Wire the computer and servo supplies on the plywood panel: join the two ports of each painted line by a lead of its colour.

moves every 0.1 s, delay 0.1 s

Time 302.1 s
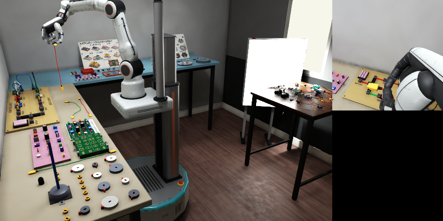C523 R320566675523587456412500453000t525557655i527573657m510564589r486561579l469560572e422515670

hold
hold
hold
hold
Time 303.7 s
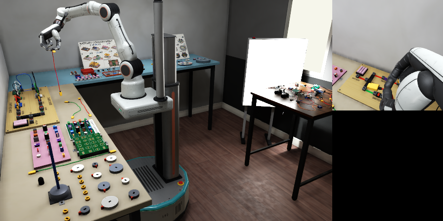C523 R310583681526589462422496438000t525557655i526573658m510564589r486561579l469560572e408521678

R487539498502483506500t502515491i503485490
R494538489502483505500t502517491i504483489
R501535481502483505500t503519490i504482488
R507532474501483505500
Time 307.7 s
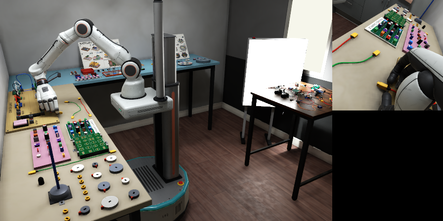C523 R324665631512599505549498413011t523544652i525591657m509562606r486557594l470556584e378539657

Rt502498504
hold
R504506500499501498500t502499503i500498500
R505507499501503494500t502499502i500498499m500500499r500500499
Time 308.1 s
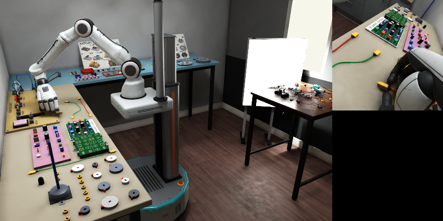C523 R325665632513599505548498412011t523544653i525590657m509562606r486557594l470556584e378539657

R506508498504506490500t502502501i501495498m500500497r500500497l501500498
R503504498503505492500t501510497i502490496m500499495r500500496l501500496
Rt501516494i503485494m500500495r500500496
Rt501514494i502487495m500500495r500500496l501501496
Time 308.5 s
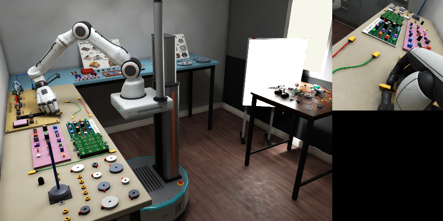C523 R326667631522597508543498410000t526553651i527580652m509562600r486557590l470556581e374543657

R501499500t500510496i501491497m500500495r500500496l501501496
Rt500510496i501491496m500500496r500501496
Rt500509497i501492497m500500496r500501496l500501497
R501497500t500506498i501494498m500500496r499501496l500501497
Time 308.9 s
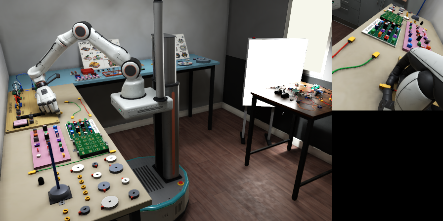C523 R326667631522597508543497410000t525554652i526580654m509562594r486558585l470557576e374543657

R501493500t500504499i501495499m500500496r499501496l500501497
R501488500t500503499i500496499m500501496r499501496l500501497
R501486500t501505498i501494498
R501491500m500502498r500502498l500501498
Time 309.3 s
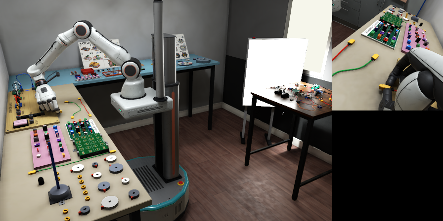C523 R326662631522597508543497410000t525554653i526579655m509563590r486558580l469559573e376541657

Rt500506498
hold
Ri501494498r499502499
hold
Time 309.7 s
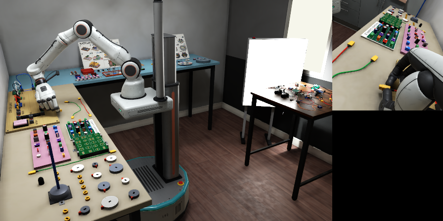C523 R327662631522597508543497410000t524554653i526579655m509564589r486561579l469559572e376541657

hold
R501499500
Rt501507497i501493497
R502499499
hold
R501499500
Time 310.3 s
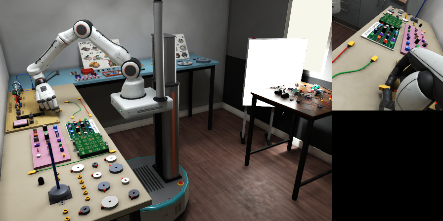C523 R327662631522597508543497410000t524553654i526579656m509564589r485561579l469559572e377541657

hold
R501493501500501501500
R502482501499502503500
R502473501499505507500
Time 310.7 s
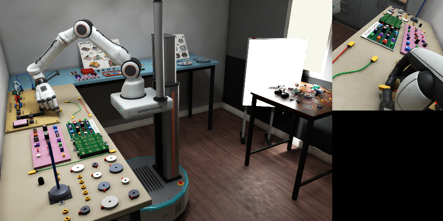C523 R327660631521597508542498409000t524553654i526579656m509564589r485561579l469559572e379538657

R501471501498509511500
R498474501498511513500t502508497i502492496
R494479501498511514500t502510496i502491495
R492486500498511514500t502512495i502489494
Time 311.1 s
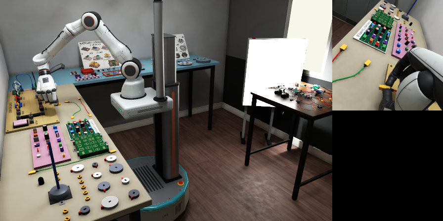C523 R325649631505600503530501405000t525553654i527579656m509564589r485561579l469559572e394526659

R490490500498511514500t502513494i502488493
R489492501498511514500t502515493i502486492
R487493501498511514500t502516492i503484491
R487495500498511515500
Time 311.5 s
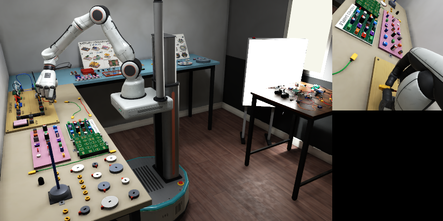C523 R318644631482598500511502401000t525554654i526579656m509564589r485561579l469559572e405520660

R486497499498512515500t503516492
R486498499499512515500
R485498499499512515500
R485499499499512515500
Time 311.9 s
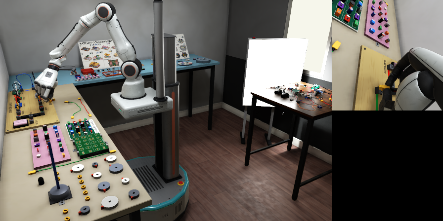C523 R311643631464593503494501400000t525554654i526578656m509564589r485561579l469559572e413517660

R484499498500512514500
R483499498501513513500
R483499498501513512500
R484499498501512512500
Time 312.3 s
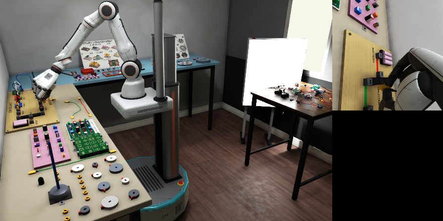C523 R302643630447584512473497404000t525554654i526578656m509564589r485561579l469559572e415516658

R484497498501510510500
R484497499502510509500
R484497499502510508500
R484497499502509507500
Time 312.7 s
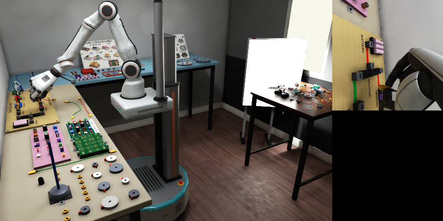C523 R294641630440576523458495409000t525554654i526578656m509564589r485561579l469559572e414516655

R484497499501509507500
R483497499502510508500
R483498499503510507500
R483499498503510507500
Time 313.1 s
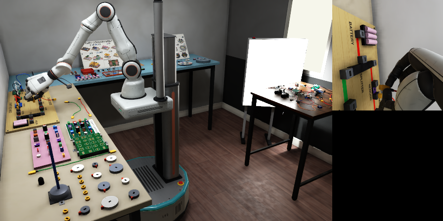C523 R288641631438571533447493415000t525554654i526578656m509564589r485561579l469559572e410518652

R482499497503510507500
R482500498504511507500
R481500497505513507500
R481501496505514507500
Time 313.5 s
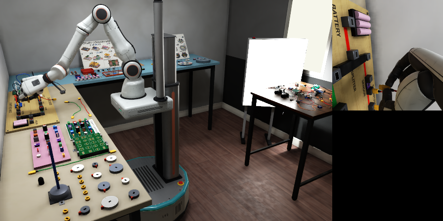C523 R280641630438564546435491425000t525554654i526578656m509564589r485561579l469559572e403521647

R480503495506514507500
R478505495507515506500
R478511494507515505500
R478517493506514504500
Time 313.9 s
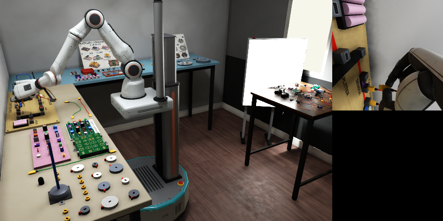C523 R271642629446555563421490440000t525554654i526578656m509564589r485561579l469559572e393530637

R483519493505510503500
R489517494503506503500
R495510497
R498504498501500501500
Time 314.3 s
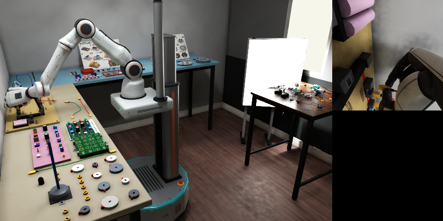C523 R266650627453550573413491451000t525554654i526578656m509564589r485561579l469559572e384539630

Rt503514493i503486491
Rt502510496i502490494m500500499
Rt502506498i501493496r500501499
hold
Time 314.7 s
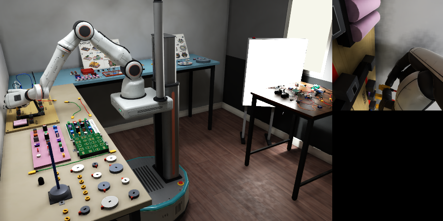C523 R265651626453550573414491451000t525554654i527578656m509564588r485561579l469559572e384540630

hold
Rm500500501
hold
R501500501501500498500
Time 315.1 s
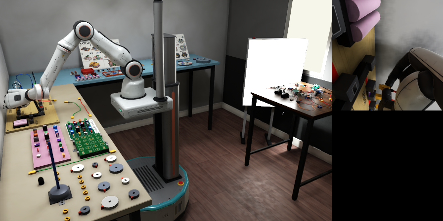C523 R265651626453550573414491450000t526553654i526578655m509564589r486562579l469559572e384540630

R501501501503499496500
R501502500503499495500
R501502500503500496500t501508497i502492496r500500501
R501502501t500507497i501493496
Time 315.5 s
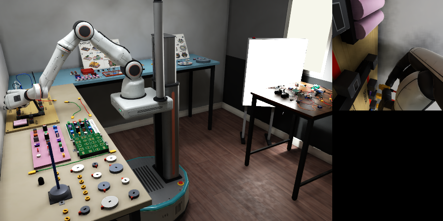C523 R265652626455549575414497450000t526553654i526578655m509564589r486562579l469559572e384540629

R501503501501500499500
R501503501t501507497
R501503500
R501502501
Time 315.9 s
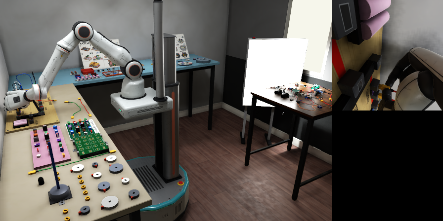C523 R265653627456549575414500450000t525553654i526578655m509564589r486561580l469559572e383541629

hold
Rt501509497i502491495r500500499
Rt501510496i502490494
R501501501t502513494i503487492
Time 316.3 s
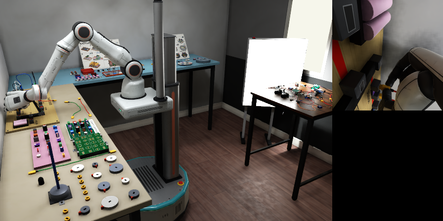C523 R266654627456549575414500450000t525553654i526578655m509564589r486561579l469559572e383541629

R501502501t502515493i503486491
R501503501t502516492i503484490
R501503501
R501504501
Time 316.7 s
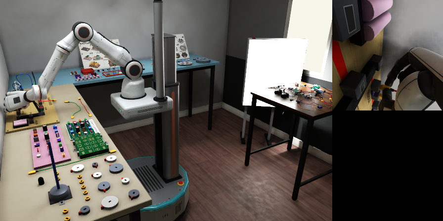C523 R265654626456549575414499450000t525554654i530578655m509564589r486561579l469559572e383541629

Rt503515493
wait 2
R502504502
R503505503
R503506503
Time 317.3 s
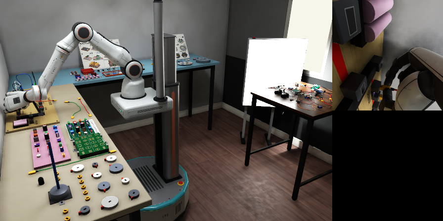C523 R265654626456548575414499450000t524555654i530578655m509564589r486561579l469559572e382542629

R503506504
Rt505515493
R502502503
hold
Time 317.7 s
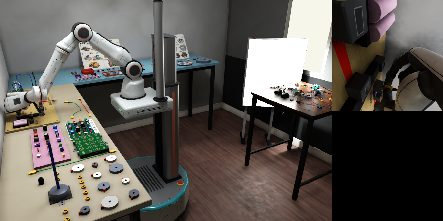C523 R265655626456549575414499450000t525555654i530578655m509564589r486561579l469559572e382542628

hold
R502503505
R501505506
R502505503
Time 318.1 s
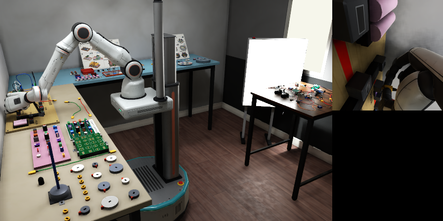C523 R265656627456549575414499450000t526555654i530578655m509564589r486561579l469559572e382542629

R504504501
R503505502
R502505504
R503505503
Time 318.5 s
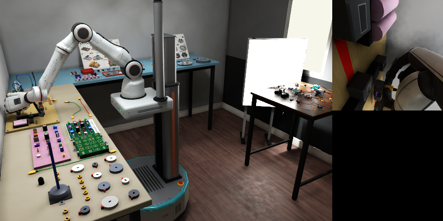C523 R265656627455549575414499450000t526555654i530578655m509564589r486561579l469559572e382542629

R504505501
R503505503
R502506504t505515493i500483490
R503506503
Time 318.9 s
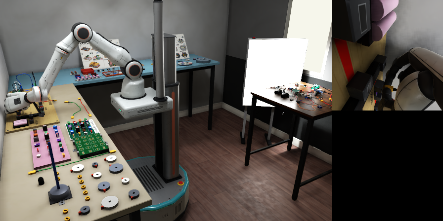C523 R265656627456549575414499450000t525554654i526578655m509564589r486561579l469559572e382543629

R503505501
Ri503485491
R502504503
hold
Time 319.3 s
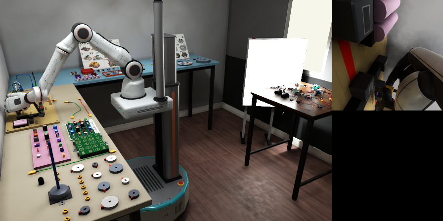C523 R266656627456549575414499450000t525554654i526578655m509564589r486561579l469559572e382543628

hold
R501505504
R501507505
R502507503
R503507501
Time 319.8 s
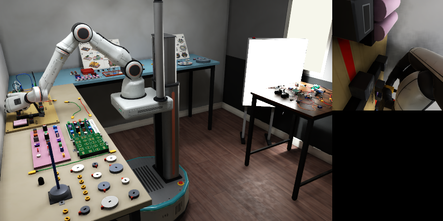C523 R265656627455549575414499449000t525554654i526579655m509564589r486561579l469559572e382543628

R502507503
R501508505
R502508503
R502508502t502516492i503485493
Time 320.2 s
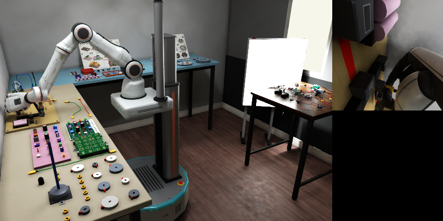C523 R265656627455549575414499449000t525554654i526579655m509564589r486561579l469559572e382543628

R502508503
R501508505
R502509503
R503509501
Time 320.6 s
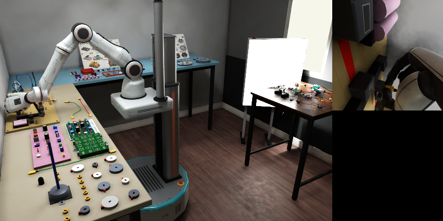C523 R265656627455549575414499449000t525554654i528578655m509564589r486561579l469559572e381543628

R503509502
R503509503
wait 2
R501504502500500500500t501508496i500492496
R501500501t500501500i500499500
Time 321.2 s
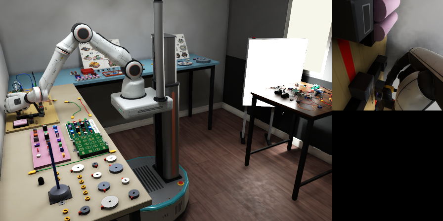C523 R265656627455549575414498449000t525554654i528578655m509564589r486561579l469559572e382543629

R501499501t500499500i500501500
Rt500498500i500502500
Rt500498500i500502500
R500499501t500497500i500502500
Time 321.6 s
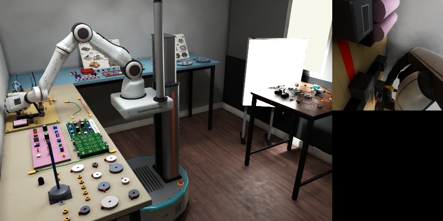C523 R265656627455549575414499449000t525551654i528581656m509564589r486561579l469559572e382543629

R500495501498500499500t500496500i500504500
R500491500496500498500t500498500m500500501r500500501l500500501
R500489500495500498500t500499500i499503500m500499506r500498505l501498505
R500491501495500498500t500504500i498498501m499498516r500496514l501496513
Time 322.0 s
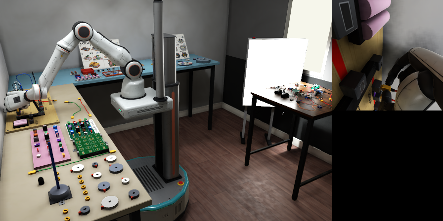C523 R265654627456553573414498449004t525549654i527585656m509564591r486561581l469559573e384540630

R500492501495500497500t500506500i498497501
R501494501495500497500i499496501
Rt500504500i500495500
Ri501495500r500500501
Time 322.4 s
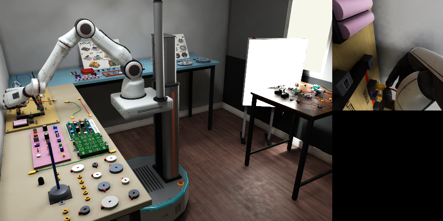C523 R265652627458559569414498450000t525554654i526581657m509562605r486557593l469555585e385537633

Rt500503500i501494499
Rt500501499i500497498
R501500501t501508495i501491494m500500497r500500497l501501497
R500501502t502516491i503484490m500500495r500500496l501501496
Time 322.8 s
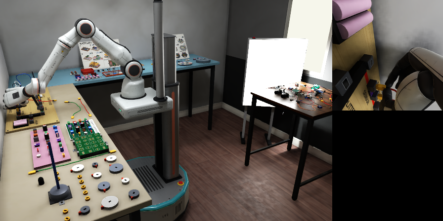C523 R265652627458559569414498450000t524555654i526578656m509562604r486557593l470556584e385537633

R500502503t503518491i504483490r500500496
R501503502m500500495r500500496l501501496
R501505501m500500496r500500496
R501506501t503517491m500500496r500501496l501501497
